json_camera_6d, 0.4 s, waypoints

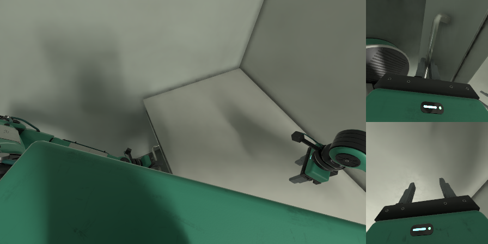R 405 175 536, 0 54 84, 59 -68 43, 66. L -125 218 780, 64 14 75, 65 -63 -43, 12. Base. Head 14 57. Camera 1481, 0 -54 -84
{"right": {"position": [0.405, 0.175, 0.536], "rotation": [-0.808, -0.497, 0.318, 0.590, -0.683, 0.431], "gripper": 0.066}, "left": {"position": [-0.125, 0.218, 0.780], "rotation": [-0.414, -0.764, 0.496, 0.646, -0.630, -0.431], "gripper": 0.012}, "base": [0.000, 0.000, 0.000], "head": [0.247, 0.998]}

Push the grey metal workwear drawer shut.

{"right": {"position": [0.405, 0.175, 0.536], "rotation": [-0.808, -0.498, 0.316, 0.590, -0.683, 0.431], "gripper": 0.066}, "left": {"position": [-0.110, 0.216, 0.781], "rotation": [-0.405, -0.765, 0.500, 0.644, -0.627, -0.438], "gripper": 0.000}, "base": [0.000, 0.000, 0.000], "head": [0.246, 0.997]}
